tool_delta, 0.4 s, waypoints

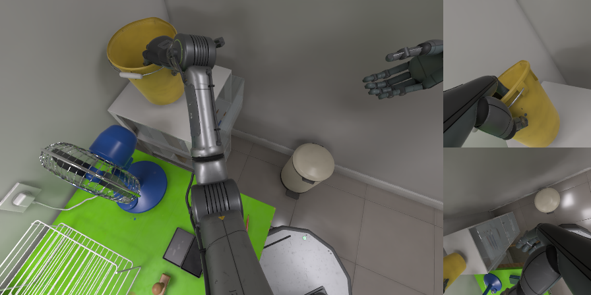R 393 401 397, -97 21 -9, 19 95 24, 93, tips 18 0 148, 25 111 149, 5 111 149, -15 112 145, -33 114 127. L -183 472 496, -24 95 21, 65 31 -69, 0, tips 24 -45 148, 32 -61 149, 5 -60 147, -15 -61 145, -32 -69 130. Camera 1542, -4 91 42, 100 4 0

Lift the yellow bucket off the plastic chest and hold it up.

R499495525501498523468t500517500i500483500m500483500r500483500l501484503 L521562470501516550500t492464483i490519491m500503498r501506497l499502499
